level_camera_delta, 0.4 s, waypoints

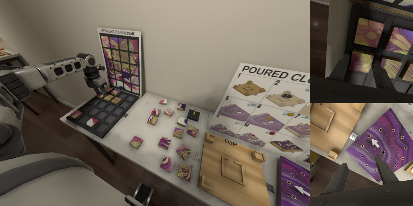R 402 302 13, 0 100 0, 95 0 32, 58. L -330 406 500, 0 100 0, 90 0 -44, 49. Base. Head 25 44. Camera 434, 0 69 72, 100 0 0

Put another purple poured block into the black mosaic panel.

R500500500500500500500 L549469472500500500500 B500500500 E499500
